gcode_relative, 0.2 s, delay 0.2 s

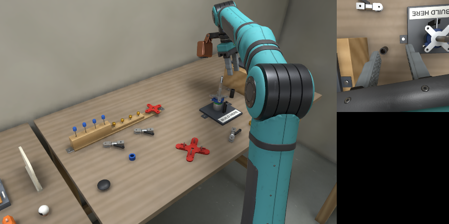R 565 -479 999, -33 -5 -94, -15 99 0, 41. Camera 0 378 1499, 60 -54 -59, -66 -76 2

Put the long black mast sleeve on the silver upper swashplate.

G91 G1 X1.1 Y-5.7 Z-23.6 A0.0 B-0.2 C6.5 S41.5
